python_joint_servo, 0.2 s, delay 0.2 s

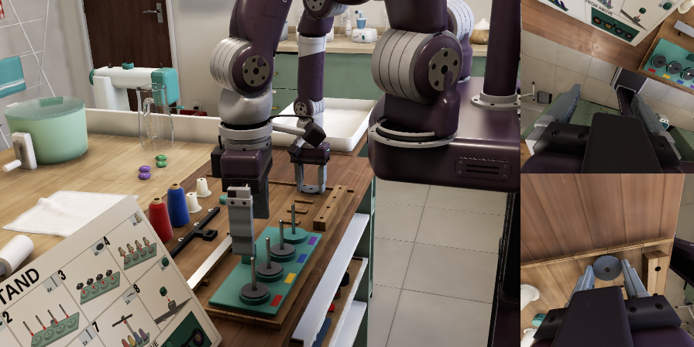R joints 20 53 41 82 0 5 70, 376 -301 29, -1 0 -100, -100 -1 1, 51. L joints 51 8 27 119 1 25 -41, 244 411 283, 0 -1 -100, 18 -98 1, 94. Torso joints 907. Base. Camera -40 1059 650, 35 -86 -38, -93 -36 -4
right.servo_j([0.342, 0.922, 0.721, 1.425, -0.005, 0.082, 1.227])
right.gripper.move(0.051)
left.servo_j([0.887, 0.139, 0.478, 2.085, 0.013, 0.444, -0.718])
left.gripper.move(0.094)
torso.move(0.907)
base.move(0.000, 0.000, 0.000)

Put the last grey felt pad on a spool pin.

right.servo_j([0.343, 0.892, 0.722, 1.448, -0.013, 0.090, 1.235])
right.gripper.move(0.041)
left.servo_j([0.888, 0.139, 0.478, 2.085, 0.014, 0.444, -0.719])
